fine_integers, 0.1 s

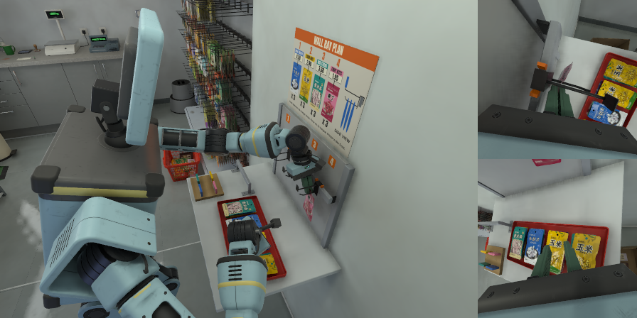R 435 -126 943, 44 42 -79, 30 -90 -31, 25. L 645 -51 1034, 20 -27 -94, -98 -6 -19, 2. Base. Camera 207 -622 1674, 24 77 -59, 96 -29 0
43496,-12606,94262,-26321,-2968,-7240,2524,64542,-5137,103394,21813,-21171,5237,188,0,0,0

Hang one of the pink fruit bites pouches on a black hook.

42900,-15261,89978,-29606,-199,-2730,2524,64717,-5196,103390,21662,-21460,5426,1688,2,-3,-1
